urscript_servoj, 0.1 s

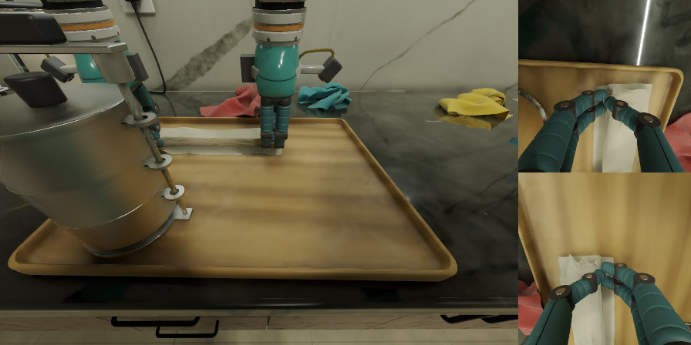R joints 84 32 -76 90 77 -83 -104, 467 -23 883, 10 -1 -100, -100 1 -10, 0, tips 0 -7 145, 12 3 146, -12 3 146. L joints 80 60 -79 102 -98 74 60, 472 199 883, 9 -1 -100, 100 -1 9, 0, tips 0 8 146, 12 -4 147, -12 -3 147. Torso joints 487. Base. Head 0 42. Camera 192 0 1051, 74 0 -67, 0 -100 0
servoj([1.4623, 0.5617, -1.3186, 1.5736, 1.3377, -1.4569, -1.8190]) # right
rq_move(255) # right
set_thumb([0.000, -0.007, 0.145]) # right
set_index([0.012, 0.003, 0.146]) # right
set_middle([-0.012, 0.003, 0.146]) # right
servoj([1.3894, 1.0397, -1.3770, 1.7842, -1.7124, 1.2926, 1.0518]) # left
rq_move(255) # left
set_thumb([0.000, 0.008, 0.146]) # left
set_index([0.012, -0.004, 0.147]) # left
set_middle([-0.012, -0.003, 0.147]) # left
set_torso([0.487])
set_base([0.000, 0.000, 0.0000])
set_head([-0.0005, 0.7342])

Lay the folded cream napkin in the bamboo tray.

servoj([1.4599, 0.5630, -1.3197, 1.5814, 1.3349, -1.4565, -1.8131]) # right
set_thumb([0.000, 0.014, 0.134]) # right
set_index([0.012, -0.012, 0.138]) # right
set_middle([-0.012, -0.014, 0.138]) # right
servoj([1.3873, 1.0403, -1.3776, 1.7875, -1.7150, 1.2914, 1.0544]) # left
set_thumb([0.000, -0.015, 0.133]) # left
set_index([0.012, 0.013, 0.138]) # left
set_middle([-0.012, 0.015, 0.137]) # left
